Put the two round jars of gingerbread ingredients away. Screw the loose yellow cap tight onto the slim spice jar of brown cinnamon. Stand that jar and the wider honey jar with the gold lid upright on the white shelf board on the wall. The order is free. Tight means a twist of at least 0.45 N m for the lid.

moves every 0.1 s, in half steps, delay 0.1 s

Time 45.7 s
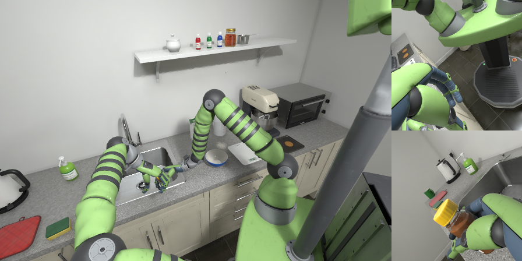C532 R445685410456536418412502548008t513535648i523562642m506553643e517578432 L444654376490599498402490485056t515495646i523423644m506424643e447598289

R489400599502546500500 L489468360500454498500
R495386586502550502500 L491468360500454498500
R499376573500552502500t506529494m500496499 L491468360500452500500
R499370563500554502500e596410455 L490468364500454500500
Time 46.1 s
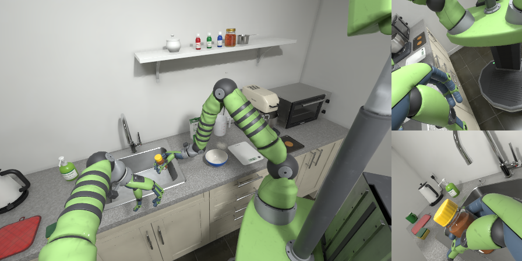C532 R441669427437537432427502569008t513535648i523562642m506553643e529567432 L442649354491599496409490460056t515495646i523423644m506424643e451590263

R500366557500556500500e601414444 L491470370500456500500
R501364550500556500500 L491474388500462498500
R503362546500556500500 L495480414498470498500
R503362546500556500500 L498486446
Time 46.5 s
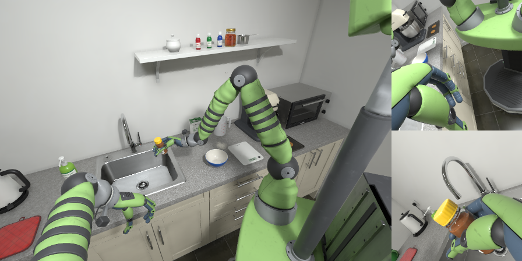C532 R440648438419536454451502587007t514535648i523562642m506553644e545553425 L441644334492600494421490440056t515495646i523423644m506424643e463581242

R503362544500554500500 L500492472498490500500
R503362544500550500500 L500496488500496500500
R500364542500546500500
R500366542500544500500t506529494e563476460
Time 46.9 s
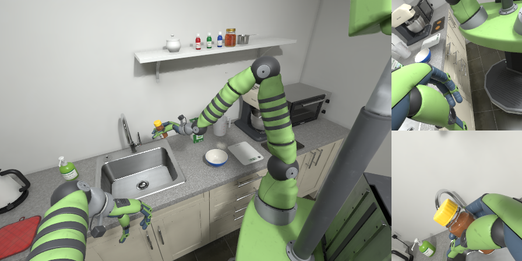C532 R440626447409536479479502598007t514535648i523562642m506553644e561544417 L440643329493600493425490435056t515495646i523423644m506424643e468578237

R498364543500542500500
R496364543500540500500
R497362545500536498500
R497362547500534498500
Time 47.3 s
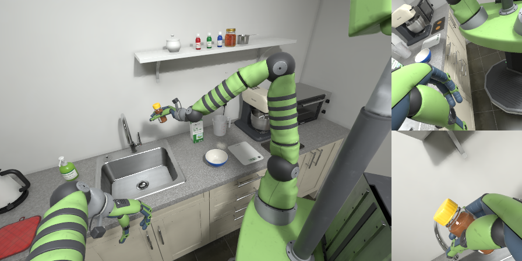C532 R439605455407536501501502600005t515537648i523562642m506553644e571541412 L440643329493600494425490435056t515495646i523423644m506424643e468578237

R497360547500530498500
R497360547500526500500
R497362549500524500500
R500362551500522500500
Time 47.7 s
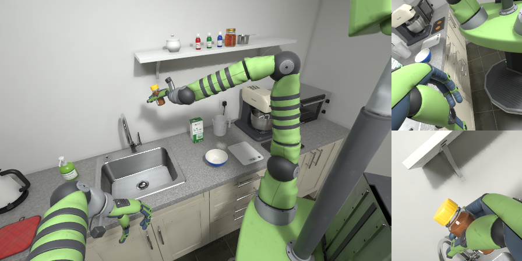C532 R438583464408536516518502598005t515538648i523562642m506553644e575540411 L440643329493600493425490435056t515495646i523423644m506424643e468578237

R500362551502520500500
R500362551502518500500
R498362551502516502500
R500360553502514502500
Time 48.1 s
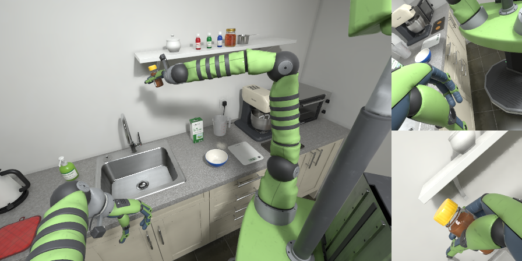C532 R438562473411537526528502596005t515538648i523562642m506553644e573540410 L440643329493600493425490435056t515495646i523423644m506424643e468578237

R500360555502512502500e451502483
R502364552504510501500e447506486 Le494506499
R503368550506506501500e444508492
R505384544e449512500
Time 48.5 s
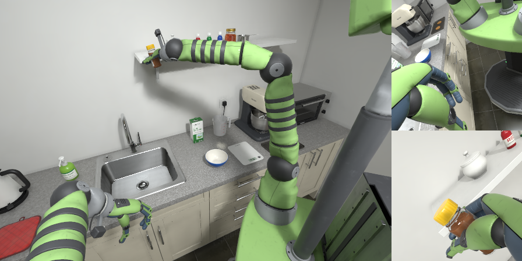C532 R437540482412536532535501594005t515538648i523562642m506553644e567540408 L440643329493600494425490435056t515495646i523423644m506424643e468578237

R505408536506502501500
R506438525
R504466514
hold
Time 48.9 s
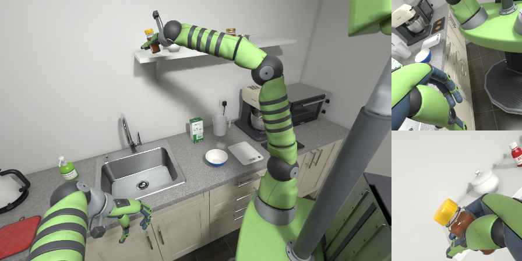C532 R437526488413535534536499593005t515538648i523562642m506553644e560542408 L440643329493600494425490435056t515495646i523423644m506424643e468579237

hold
R502496500500500502500
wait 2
R504498499
hold
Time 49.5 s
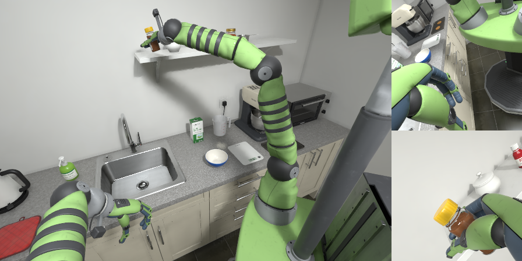C532 R437525488412534534536499593005t515538648i523562642m506553644e559542408 L440643329493600494425490435056t515495646i523423644m506424643e468579237

R506498499t504527493 L504498501
R506498501
hold
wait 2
R500500512500500502500
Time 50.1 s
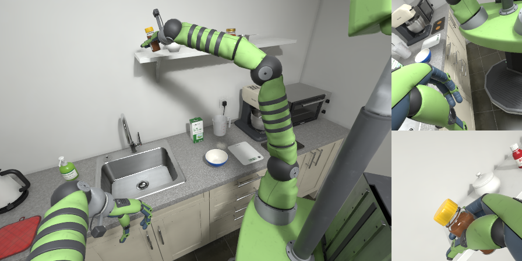C532 R437525489412534534536499593008t514535648i523562642m506553644e559542408 L440643329493600494425490435056t515495646i523423644m506424643e468579237

R492500527503500506500
R478504554504498512500
R463506578507498519500
R454510598508498523500
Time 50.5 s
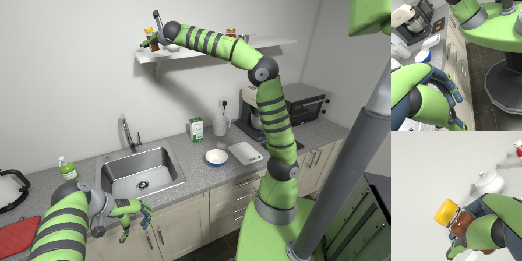C532 R435525494411530534535499594008t514535648i523562642m506553644e557543409 L440643329493600494425490435056t515495646i523423644m506424643e468579237

R451514604508500525500
R462524587507500521500
R478532558
R492534529503500510500 L504498499
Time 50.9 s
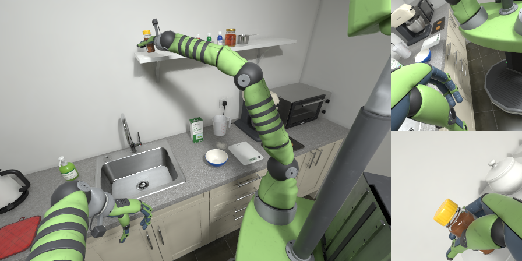C532 R427528509408518535535499594008t514535648i523562642m506553644e546548414 L440643329493600494425490435056t515495646i523423644m506424643e468579237

R500530510
R502522502e492500487
R502516500e492500489
hold
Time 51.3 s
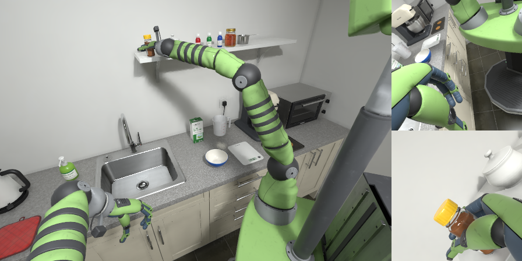C532 R426532511407515535535499594008t514535648i523562642m506553644e544549414 L440643329493600494425490435056t515495646i523423644m506424643e468578237

hold
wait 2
R504502499t502515498i498491499m500498500
R504500499500500500500t499500500i500499500m500499500
Rt500499500i500501500m500501500
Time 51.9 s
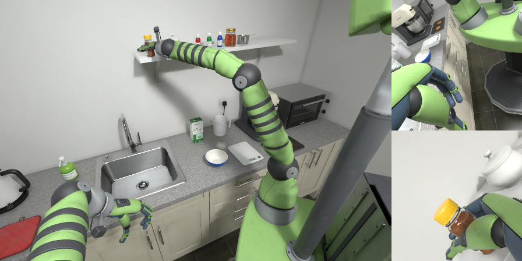C532 R426532511407515535535499594008t515535648i523563642m506553644e544549413 L440643329493600494425490435056t515495646i523423644m506424643e468579237

Rt500499500i500501499m500502499
Rt501500500i500501500m500503500
Rt500499500i500501500m500503500
R504498499t500487500i500509501m500512500
Rt500475498i499518501m500518500
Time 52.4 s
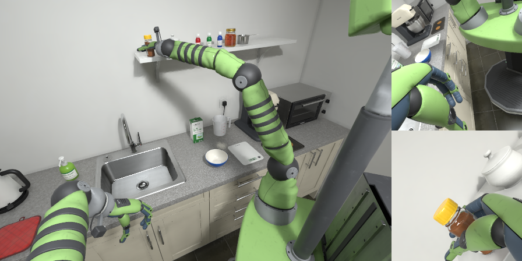C532 R426532511407515535535499594017t515530648i524567642m506557644e544549413 L440643329493600494425490435056t515495646i523423644m506424643e468578237

Rt500471497i499524501m500519500
Rt500479497m500517500
Rt500490498i500506500
Ri500498500
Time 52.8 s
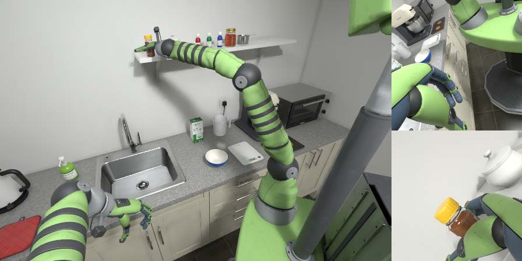C532 R426532511407515535535499594071t515500646i523591644m506581644e544549413 L440643329493600494425490435056t515495646i523423644m506424643e468578237

Ri500495500
Ri500495500
Ri500496501
Ri500497501
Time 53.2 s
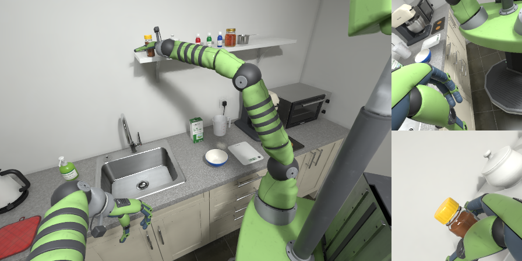C532 R426532511407515535535499594072t515498645i523586644m506584644e544549413 L440643329493600494425490435056t515495646i523423644m506424643e468578237

Ri500498500
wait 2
R512498498
R522498499
R540496500
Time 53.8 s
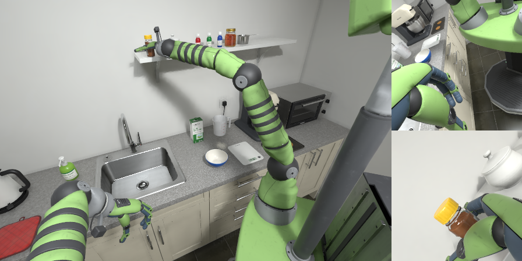C532 R427532511407515535535499594070t515498645i523583644m506584644e544549413 L440643329493600494425490435056t515495646i523423644m506424643e468578237

R557494500
R573494499
R583494489
R593494474e599468485
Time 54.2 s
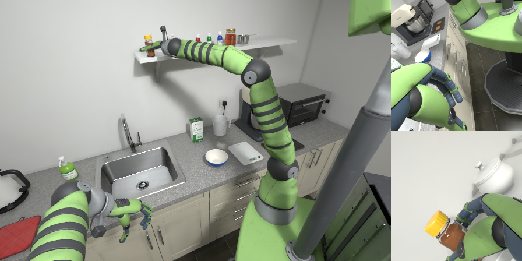C532 R435532511407515535535499594070t515498645i523583644m506584644e551545412 L440643329493600494425490435056t515495646i523423644m506424643e468578237

R594496455
R585498433e634480516
R570500417
R551500422
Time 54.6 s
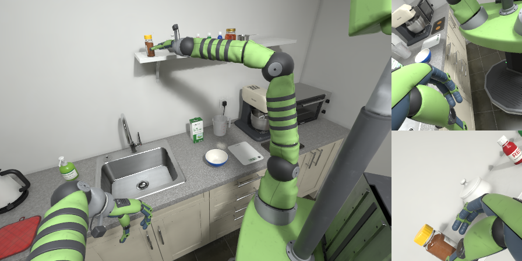C532 R449531504407515535535499594070t515498645i523583644m506584644e569541410 L440643329493600494425490435056t515495646i523423644m506424643e468578237

R535500436
R520498459
hold
hold
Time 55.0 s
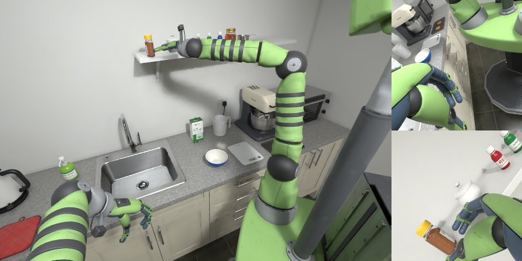C532 R455531494407515535535499594070t515498645i523583644m506584644e585541418 L440643329493600493425490435056t515495646i523423644m506424643e468579237

hold
hold
R504498499
hold
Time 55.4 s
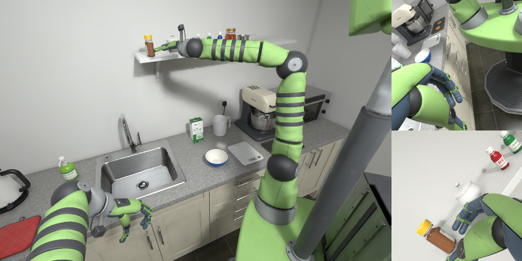C532 R455531494407515535535499594070t515498645i523583644m506584644e586542418 L440643329493600494425490435056t515495646i523423644m506424643e468578237

hold
hold
hold
hold
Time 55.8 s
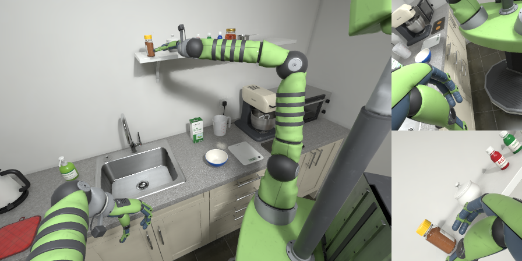C532 R455531494407515535535499594070t515498645i523583644m506584644e586542418 L440643329493600494425490435056t515495646i523423644m506424643e468578237

done
